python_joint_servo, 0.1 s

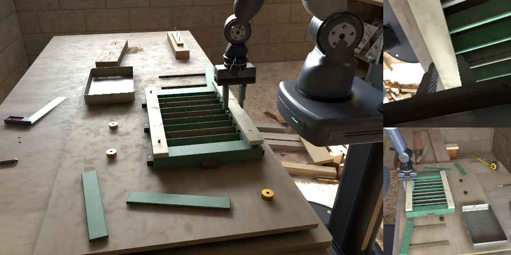R joints 13 32 128 0 21 -104, 308 -55 91, -1 0 -100, 100 2 -1, 35. Torso joints 519. Base. Camera 564 835 520, -13 -87 -48, -99 15 0
arm.servo_j([0.223, 0.553, 2.232, 0.005, 0.364, -1.819])
arm.gripper.move(0.035)
torso.move(0.519)
base.move(0.000, 0.000, 0.000)

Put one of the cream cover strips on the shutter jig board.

arm.servo_j([0.210, 0.449, 2.227, 0.002, 0.473, -1.870])
arm.gripper.move(0.000)
